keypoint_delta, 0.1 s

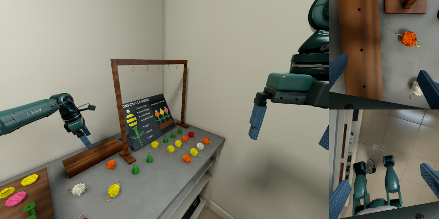R 246 139 209, 0 100 0, 96 0 -28, 110. L -370 349 507, 22 97 14, 55 0 -84, 110. Base. Head 16 21. Camera 513, 0 36 93, 100 0 0

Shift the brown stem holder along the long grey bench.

L488510518513500524479500498 B500500500
